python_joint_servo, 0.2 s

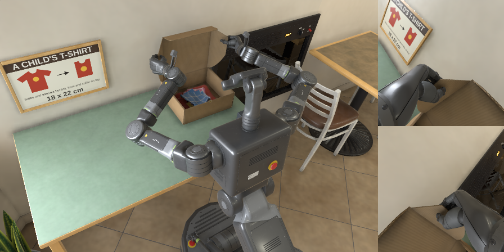R joints 94 63 -70 105 27 -54 145, 669 -315 311, 83 51 -20, 52 -85 0, 0, tips 16 43 122, 21 56 125, 4 59 124, -12 60 121, -27 64 109. L joints 83 22 -54 101 6 -81 139, 679 64 310, 80 -56 -21, -57 -82 0, 0, tips 16 -43 122, 20 -56 125, 4 -58 124, -12 -59 121, -27 -65 109. Torso joints 189. Base. Camera -514 648 1157, 59 -39 -71, -51 -86 4
right.servo_j([1.649, 1.101, -1.228, 1.838, 0.464, -0.941, 2.538])
right.gripper.move(0.000)
right.move_thumb(0.016, 0.043, 0.122)
right.move_index(0.021, 0.056, 0.125)
right.move_middle(0.004, 0.059, 0.124)
right.move_ring(-0.012, 0.060, 0.121)
right.move_little(-0.027, 0.064, 0.109)
left.servo_j([1.441, 0.387, -0.950, 1.761, 0.100, -1.412, 2.430])
left.gripper.move(0.000)
left.move_thumb(0.016, -0.043, 0.122)
left.move_index(0.020, -0.056, 0.125)
left.move_middle(0.004, -0.058, 0.124)
left.move_ring(-0.012, -0.059, 0.121)
left.move_little(-0.027, -0.065, 0.109)
torso.move(0.189)
base.move(0.000, 0.000, 0.000)

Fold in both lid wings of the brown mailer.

right.servo_j([1.648, 1.095, -1.226, 1.858, 0.478, -0.955, 2.539])
right.move_thumb(0.016, 0.049, 0.119)
right.move_index(0.020, 0.048, 0.122)
right.move_middle(0.004, 0.057, 0.124)
right.move_ring(-0.013, 0.059, 0.121)
right.move_little(-0.027, 0.063, 0.109)
left.servo_j([1.439, 0.368, -0.957, 1.765, 0.095, -1.421, 2.431])
left.move_thumb(0.016, -0.049, 0.119)
left.move_index(0.020, -0.048, 0.122)
left.move_middle(0.004, -0.057, 0.124)
left.move_ring(-0.012, -0.058, 0.121)
left.move_little(-0.027, -0.064, 0.109)
